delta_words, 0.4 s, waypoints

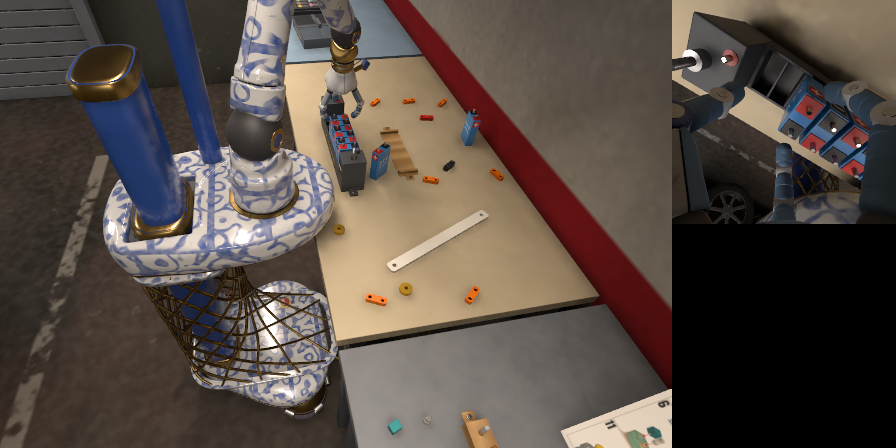R 27 636 1017, -3 98 20, 19 20 -96, 78, tips 0 -47 146, 41 23 146, -40 23 146. Base. Camera 1607, 2 75 66, 100 -3 0

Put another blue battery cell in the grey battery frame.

R right 29 up 50 away 4 ccw 16 tipright 6 open 2t500499500i501500500m500500500 B500500500
